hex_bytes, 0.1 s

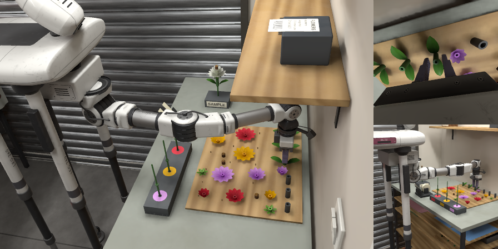R 281 949 1018, 0 100 0, -24 0 -97, 30. Base. Camera 997, -6 60 80, 99 10 0

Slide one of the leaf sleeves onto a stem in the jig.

8017FE80A800800800C03800800800
